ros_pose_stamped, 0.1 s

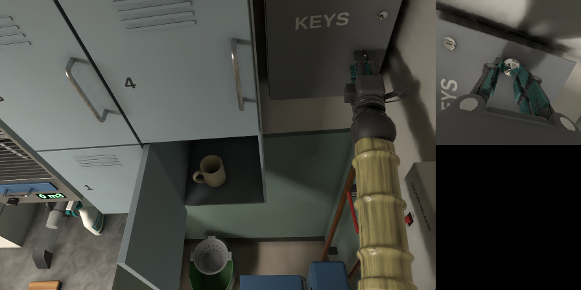R 1103 203 416, 80 60 -3, -3 -1 -100, 33. Camera 458 -79 981, 31 53 -79, 73 -67 -16
pose: {position: {x: 1.1033, y: 0.2025, z: 0.4165}, orientation: {x: -0.640, y: 0.325, z: -0.309, w: 0.624}}
gripper: {position: 0.0332}

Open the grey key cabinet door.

pose: {position: {x: 1.0665, y: 0.1811, z: 0.4171}, orientation: {x: -0.651, y: 0.322, z: -0.301, w: 0.617}}
gripper: {position: 0.0197}
